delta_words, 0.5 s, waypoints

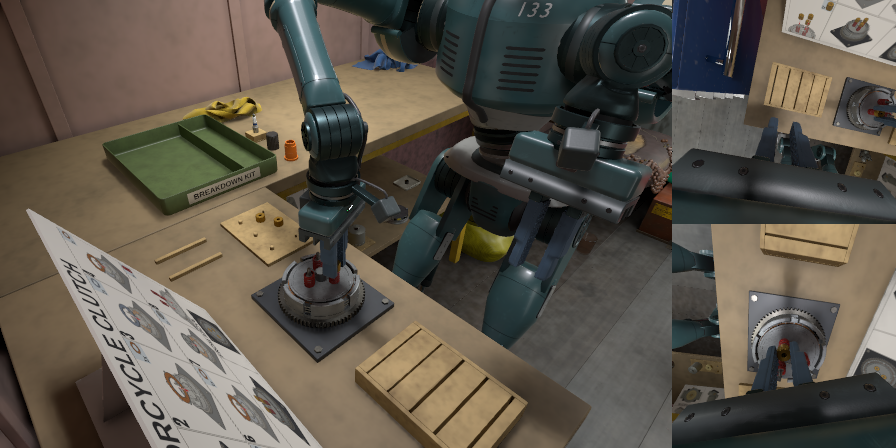R -7 424 488, 0 100 0, -45 0 -89, 17. L 201 296 343, -19 97 -17, -67 0 74, 18. Base. Camera 515, -1 58 81, 100 1 0

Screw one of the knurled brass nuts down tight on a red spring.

R left 2 away 1 ccw 19 tipleft 1 open 15 L right 0 B501500500
